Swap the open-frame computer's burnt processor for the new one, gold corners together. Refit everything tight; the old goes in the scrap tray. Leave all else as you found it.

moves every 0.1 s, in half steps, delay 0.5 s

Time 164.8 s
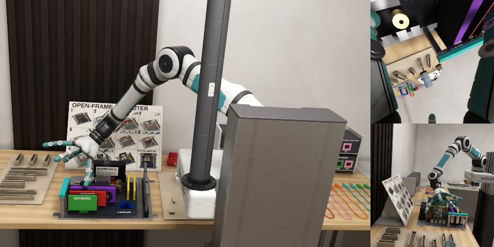C520 R404676584440568458444426463158t500383627i613463629m570596629r431595629l387464629e499563564

R523500524t500489491
R530502512t500488490
R533502501t500488489
R527500491
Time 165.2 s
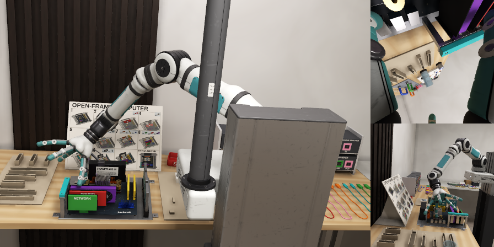C520 R399675585439567458444426463158t500386629i613463629m570596629r431595629l387464629e498566564

R520498483
R513496479
R508498474
R499496475t500493492
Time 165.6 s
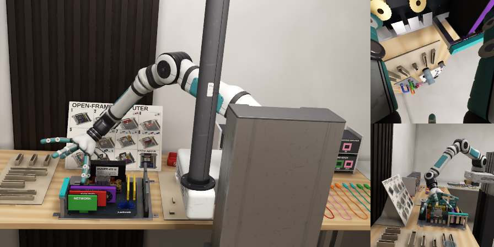C520 R402675591439567458446426461158t500383627i613463629m570596629r431595629l387464629e500566567

R490496476
R481498479
R476498486t500494493
R475496501
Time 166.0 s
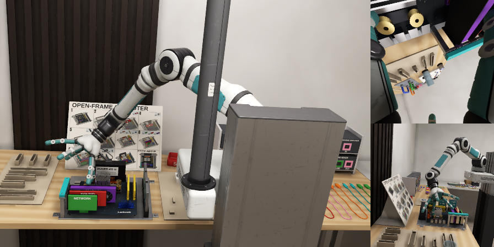C520 R406676589439567458445426461158t500382626i613463629m570596629r431595629l387464629e501563566

R479496512
R485496525
R497496530
R513498530t500491491
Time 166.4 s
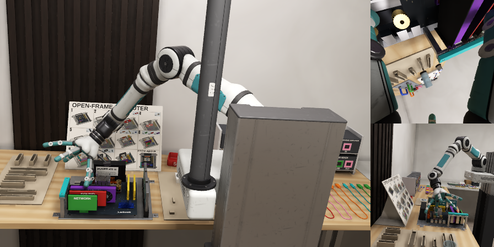C520 R403676583440568458444426462158t500383627i613463629m570596629r431595629l387464629e499563564

R523500524
R530502512t500489490
R532500500
R527500491t500490490
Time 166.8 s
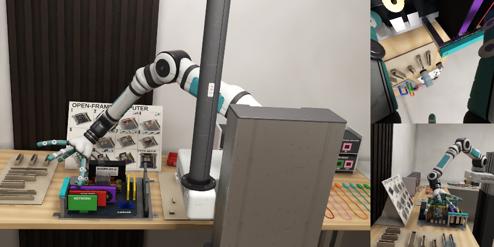C520 R399675585439567457444426464158t500384628i613463629m570596629r431595629l387464629e498566564

R523498484
R515498478
R508498474
R498498473
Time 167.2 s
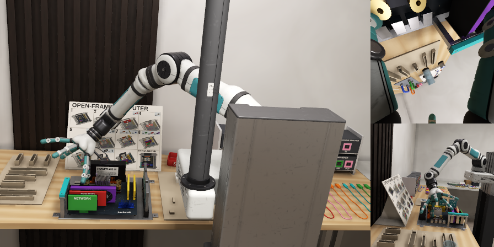C520 R401675591439567458446425462158t500384627i613463629m570596629r431595629l387464629e499567567

R490498476
R481498479t500493492
R476496486
R474496499
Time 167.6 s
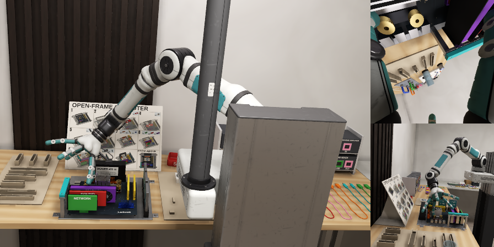C520 R406676588439568458445426461158t500382626i613463629m570596629r431595629l387464629e501562566

R478496513
R485496525
R494498529
hold
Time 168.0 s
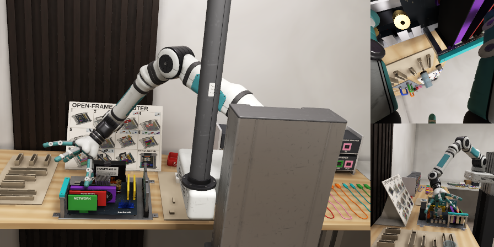C520 R405676584440568458443427462158t500382627i613463629m570596629r431595629l387464629e500562564

hold
hold
hold
R509500504t500489490
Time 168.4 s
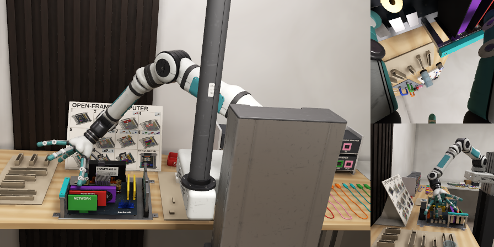C520 R399675585439567457443426465158t500385628i613463629m570596629r431595629l387464629e498566565

R507500505
R501498502
R496498498
R506498494
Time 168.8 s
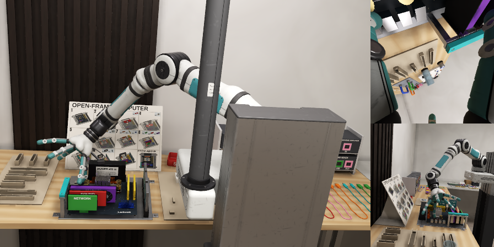C520 R398675588439567457445425463158t500385628i613463629m570596629r431595629l387464629e498567565

R519498496t500497498
R528498497t500499499
R536500498
R535502500t500495496
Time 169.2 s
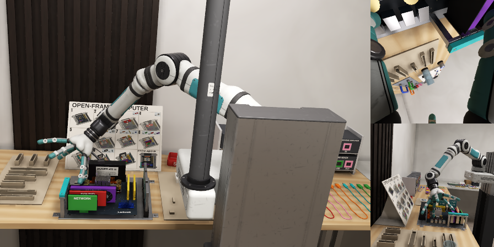C520 R398675588439567457445426462158t500382627i613463629m570596629r431595629l387464629e498568566

R532502502t500491493
R527502503t500487490
R524502502t500484487
R522502501t500480484
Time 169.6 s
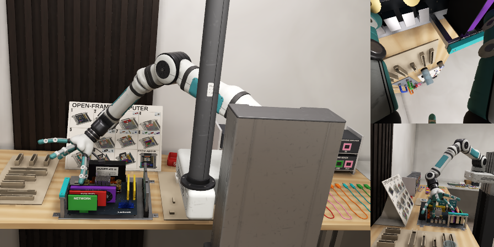C520 R400675588438566457447425460158t500387631i613463629m570596629r431595629l387464629e499566566

Rt500478481
Rt500476479
Rt500474477
Rt500473475
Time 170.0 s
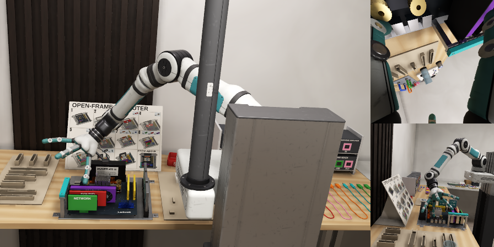C520 R403675589438565457450424459158t500395636i613463629m570596629r431595629l387464629e500565567

Rt500473474
R523508500t500473473
R527508503t500473472
R527508507t500473472
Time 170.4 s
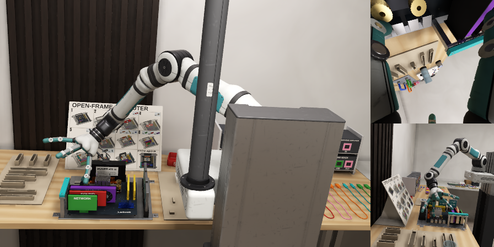C520 R403674590437564456450423460158t500394635i613463629m570596629r431595629l387464629e500565567

R515502505
R500498507t500494494
R495492503t500499499
R496474498t500501500
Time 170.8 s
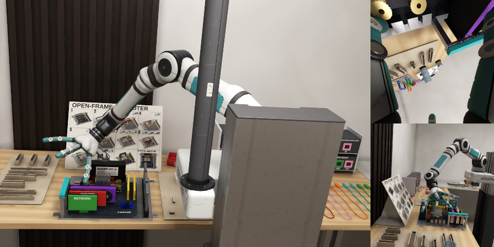C520 R402674590437564456451423459158t500391632i613463629m570596629r431595629l387464629e500565567

R497466479
R495480447t500501500
R492502435
R495522459
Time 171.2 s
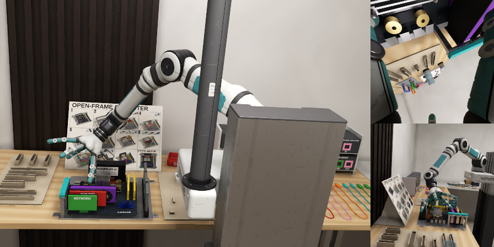C520 R406675592439567457445426462158t500382626i613463629m570596629r431595629l387464629e501565568

R503526485
R513516490
R519502484
R520496483
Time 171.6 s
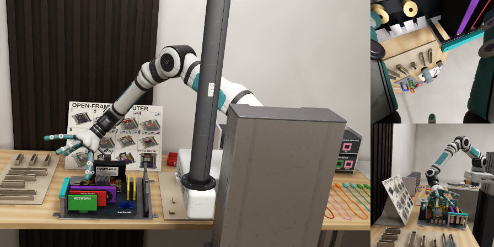C520 R404671585439567458445426462158t500384627i613463629m570596629r431595629l387464629e500559563

R518498480t500499500
R514498476t500499500
R505498474
R496498474
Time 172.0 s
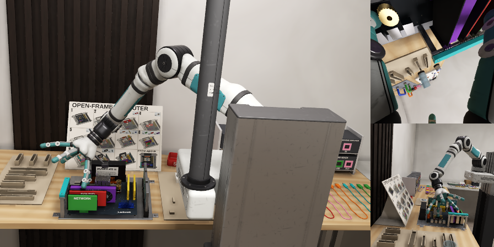C520 R404676581439567458445426462158t500384627i613463629m570596629r431595629l387464629e499561563

R489498477
R482496481t500502501
R475496489
R473496502t500502501
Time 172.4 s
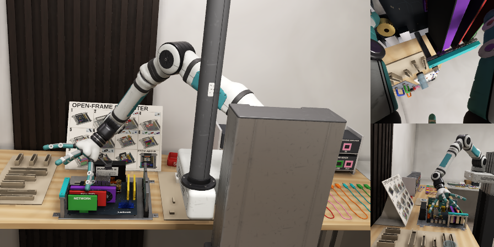C520 R408675577440568458445426461158t500382626i613463629m570596629r431595629l387464629e500557561

R478498513
R485496525t500501500
R497498530
R510500529t500496497
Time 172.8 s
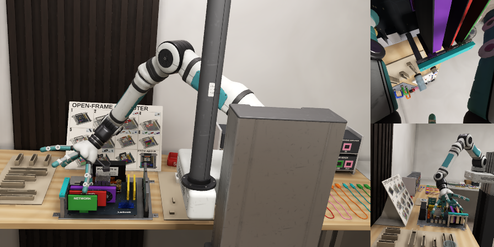C520 R406676573440568458444427462158t500382626i613463629m570596629r431595629l387464629e499557560

R521500520t500493495
R528500512t500491493
R532500502t500489491
R530500492t500489491
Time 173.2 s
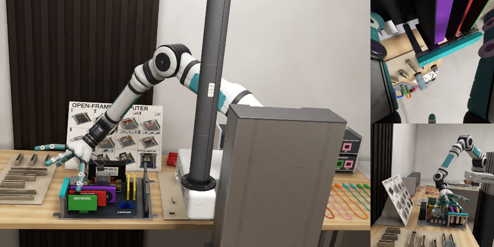C520 R400675576439567458444426463158t500388631i613463629m570596629r431595629l387464629e497561561

R525500483t500492493
R517500474
R507498473t500494494
R496498474
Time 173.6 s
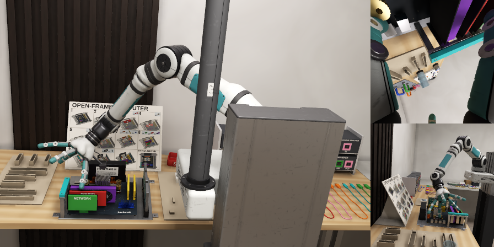C520 R403675580439567458446425461158t500387630i613463629m570596629r431595629l387464629e499560563

R489498477
R480498482t500496495
R475496489
R473496502
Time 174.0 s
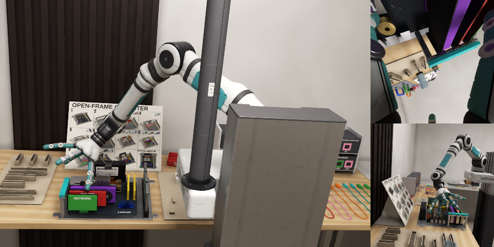C520 R408675577439568458445426461158t500382626i613463629m570596629r431595629l387464629e500557561

R478498513t500495495
R485496525
R499498531
R513500530
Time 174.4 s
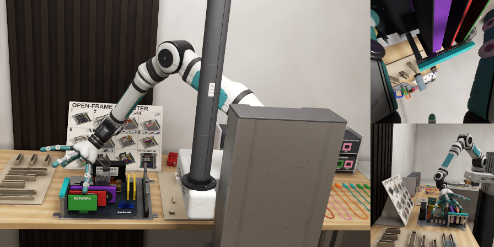C520 R406676573440568458444427462158t500382626i613463629m570596629r431595629l387464629e499557560

R524500521t500490491
R530502512t500489490
R530502503t500489490
Rt500490491
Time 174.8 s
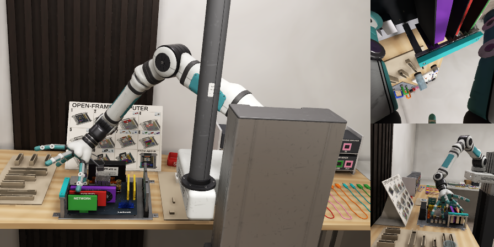C520 R400675575439567458444426463158t500386629i613463629m570596629r431595629l387464629e497560560

hold
Rt500492492
hold
R506498494
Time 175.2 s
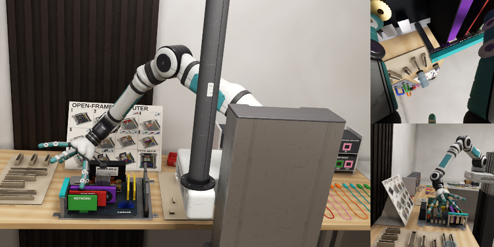C520 R403675580439567458446425461158t500385628i613463629m570596629r431595629l387464629e499561563

R513498490
R516498484
R515498478t500494493
R506496475
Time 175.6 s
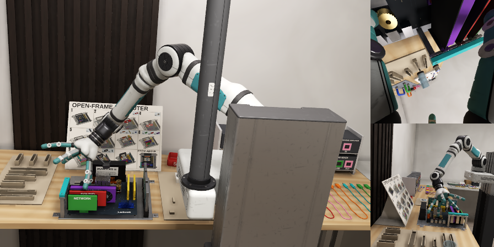C520 R405675580439567458445426461158t500382626i613463629m570596629r431595629l387464629e499560563

R496496474
R489498477
R482498481t500495494
R475496489
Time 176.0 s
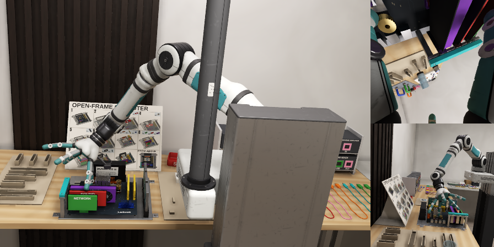C520 R407676579439567458445426461158t500381626i613463629m570596629r431595629l387464629e500558562

R473496502
R479498515
R486496527t500494493
R499498531
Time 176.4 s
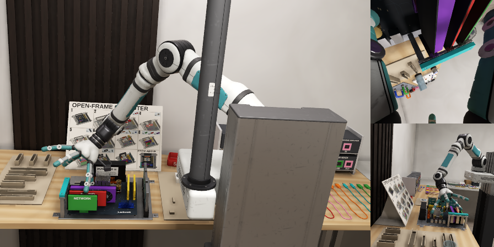C520 R407676574440568458444427462158t500382626i613463629m570596629r431595629l387464629e499557560

R513500530
R522500522t500489490
R528502512t500487489
R533502501t500486489
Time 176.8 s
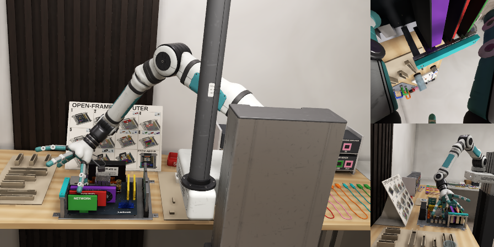C520 R401675574439567457444426464158t500384627i613463629m570596629r431595629l387464629e497560560

R529500490t500488490
R522498482t500490491
R515498478t500492491
R505498476
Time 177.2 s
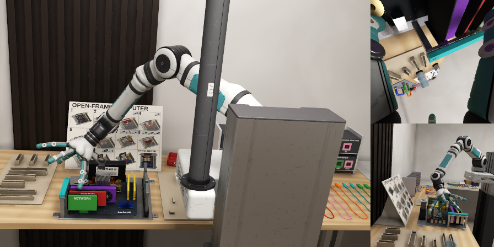C520 R401675579439567457445425462158t500388629i613463629m570596629r431595629l387464629e498561562

R496498477
R489498477t500493492
R482496481
R476496491
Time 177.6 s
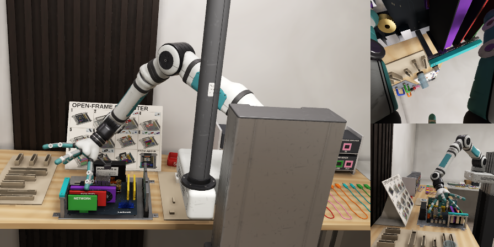C520 R407675578439567458445426461158t500381626i613463629m570596629r431595629l387464629e500558562

R473496502t500493492
R479496515t500493492
R486496527
R498498532
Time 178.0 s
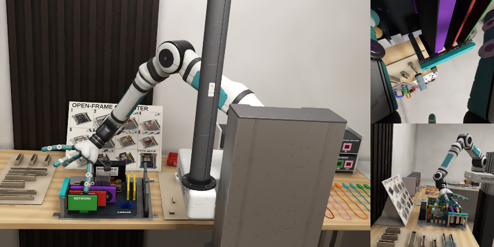C520 R406676574440568458444427462158t500382626i613463629m570596629r431595629l387464629e499557560

R512500528t500490490
R524500521t500489490
R533502513
R534502503t500488489
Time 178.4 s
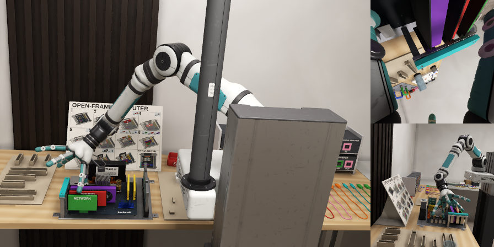C520 R401675574439567457444426464158t500385628i613463629m570596629r431595629l387464629e497560560

R527500491
R520498483t500490490
R515498478
R505498474
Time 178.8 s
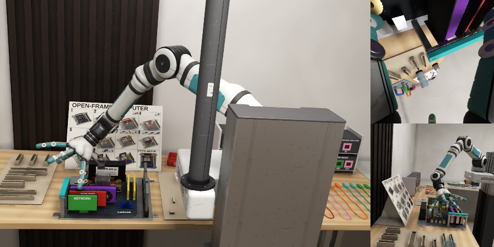C520 R402675580439566457446425462158t500385628i613463629m570596629r431595629l387464629e499561563

R496498474
R489498477t500492491
R482498481
R475496489
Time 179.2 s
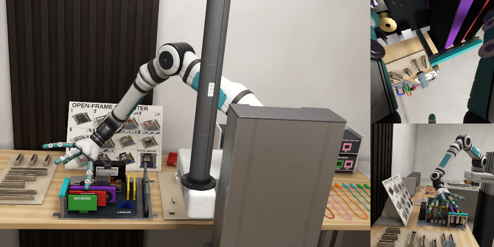C520 R407675579439567458445426461158t500382627i613463629m570596629r431595629l387464629e500558562

R473498502t500493492
R479498515
R483496526
R489496532
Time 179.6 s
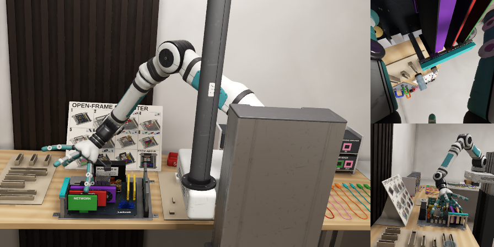C520 R406676574440568458444427462158t500381626i613463629m570596629r431595629l387464629e499557560

hold
hold
hold
hold
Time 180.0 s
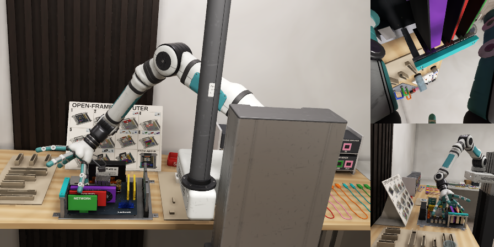C520 R402676573440568458442427465158t500383627i613463629m570596629r431595629l387464629e497560560

R507500505
hold
R500500500
R497498495
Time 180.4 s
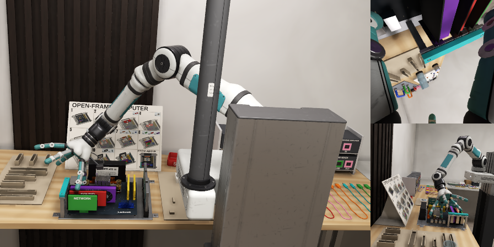C520 R400675577439567458443426464158t500385628i613463629m570596629r431595629l387464629e497561561

R507498496t500491491
R519498501t500497497
R529500502t500498499
R535500500t500497498
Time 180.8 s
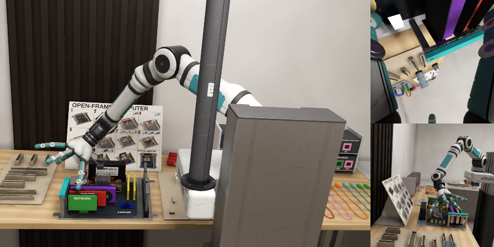C520 R400675578439567457445425462158t500384627i613463629m570596629r431595629l387464629e497562561

R534500503t500493495
R531502505t500489492
R526502505t500485488
R524504505t500482485
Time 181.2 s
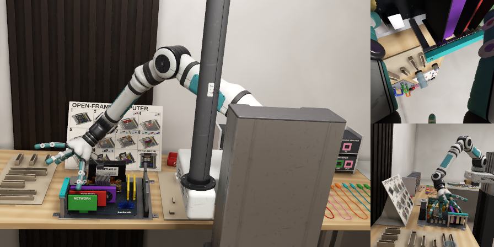C520 R400675577439567457446425462158t500384628i613463629m570596629r431595629l387464629e498561561

R521504504t500479482
Rt500476480
Rt500474477
Rt500472475
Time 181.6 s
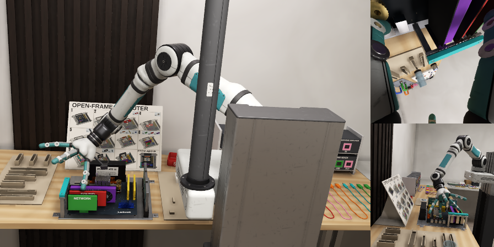C520 R404675579438565457449424460158t500395636i613463629m570596629r431595629l387464629e499559563

Rt500472474
Rt500471473
R525506504t500470471
R527506507t500470470
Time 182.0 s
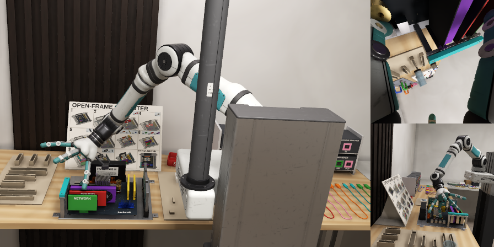C520 R404674579437564456449423460158t500395635i613463629m570596629r431595629l387464629e500560563

R528508512t500469469
R527508514t500468468
R524508516t500467466
R521498513t500468466
R503452505t500489488
R505428501t500499498
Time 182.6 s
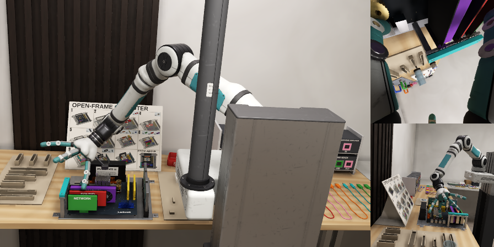C520 R404674579436563456451422461158t500394634i613463629m570596629r431595629l387464629e500560563

R531440514t500500499
R557466529t500501501
R573484541t500500499
R579494544
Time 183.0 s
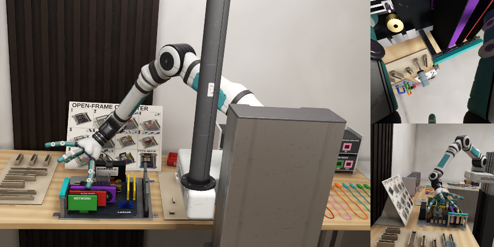C520 R408673583438566457446425462158t500380626i613463629m570596629r431595629l387464629e502557564

R582498545
R572506539
R546528524
R522548510
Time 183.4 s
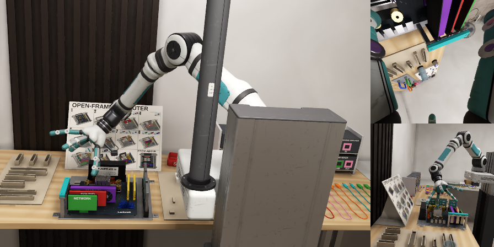C520 R415663587439567458445426462158t500382627i613463629m570596629r431595629l387464629e509548565

R508556502
R505550497
R512528488
R516506484
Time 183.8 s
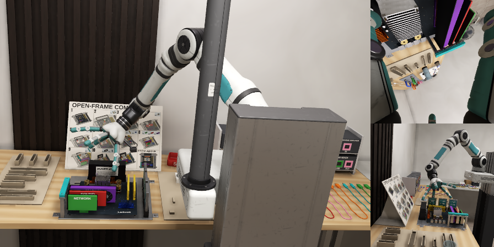C520 R430663595439567458445426462158t500384627i613463629m570596629r431595629l387464629e515547569

R520498483
R519498482
R515498478
R505498474
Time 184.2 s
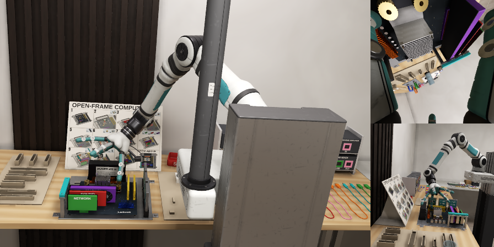C520 R433675596439567457445426462158t500384627i613463629m570596629r431595629l387464629e513554573

R497498472
R488496475
R480496482
R475498489
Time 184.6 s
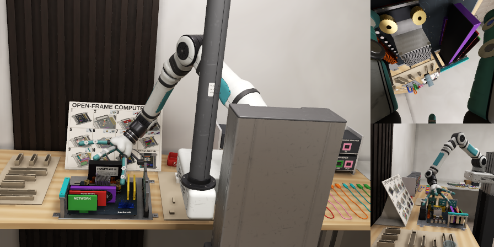C520 R436675594439567458445426461158t500383627i613463629m570596629r431595629l387464629e514552572

R473498502
R478496513
R485496525t500498499
R497498530
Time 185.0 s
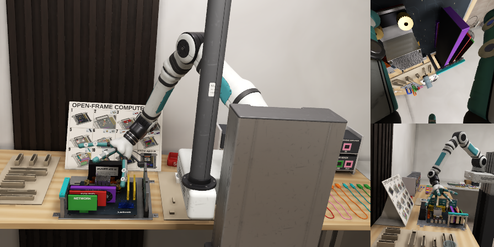C520 R436676588440568458444427462158t500383627i613463629m570596629r431595629l387464629e513550570

R509498527t500494496
R519498521t500492494
R528500512t500490492
R532500502t500489491
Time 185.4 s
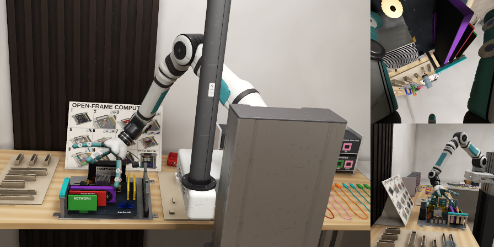C520 R430675589439567458443426464158t500386629i613463629m570596629r431595629l387464629e511553570

R528500493t500492493
R522498482t500494494
R515498478
R506498475t500496495
